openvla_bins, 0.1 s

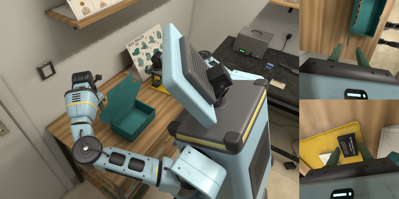R 53 -133 1491, 1 70 71, -85 -37 37, 58. L -251 37 1001, 11 56 82, 82 42 -40, 45. Base. Camera 1802, 1 -70 -72

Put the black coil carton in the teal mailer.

128 129 129 128 128 128 134 128 128 128 128 128 128 103 128 128 128
